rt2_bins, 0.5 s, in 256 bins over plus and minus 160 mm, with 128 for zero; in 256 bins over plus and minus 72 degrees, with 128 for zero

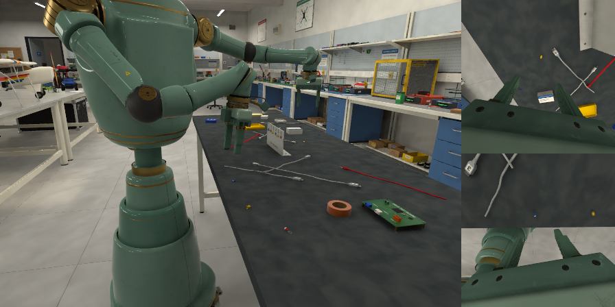R 356 37 119, -7 -12 -99, 86 -51 0, 64. L 351 657 186, -3 14 -99, -96 -28 -1, 72. Base. Camera 848 -657 354, -56 78 -29, 81 58 0

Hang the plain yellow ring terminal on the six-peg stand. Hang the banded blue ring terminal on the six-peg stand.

0 128 129 89 128 128 128 211 127 130 54 128 128 128 211 128 128 128
